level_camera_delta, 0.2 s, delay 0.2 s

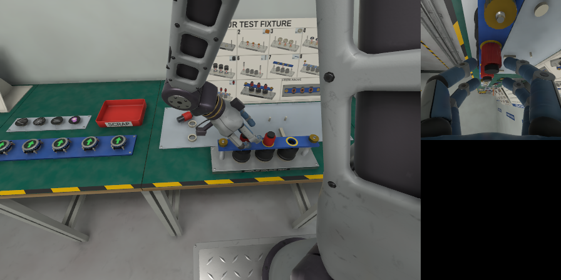R 112 412 359, 66 74 14, -20 -1 98, 39, tips 19 -28 147, 18 28 147, -18 27 147, -18 -27 147. Base. Head -4 51. Camera 546, 0 78 63, 100 0 0

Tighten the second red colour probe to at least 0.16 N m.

R501504509486443528500i500500500m500500499r500500499 B500500500
